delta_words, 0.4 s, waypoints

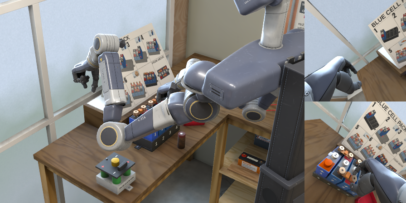R 67 940 1488, 0 100 0, -80 0 60, 13, tips 13 27 124, 19 65 125, 7 45 70, -10 42 62, -21 41 56. L -223 761 1343, 0 100 0, 78 0 -62, 14, tips 15 -26 125, 15 -67 125, 6 -44 74, -10 -40 66, -22 -39 59. Base. Camera 1085, 1 52 85, 100 -1 0

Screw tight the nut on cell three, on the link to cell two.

R up 1 away 1 tipaway 0 close 13t494513499i507487498m500500499r500500500l500500500 L away 1 open 1t500500500i500500500m500500500r500500500l500500499 B500500500
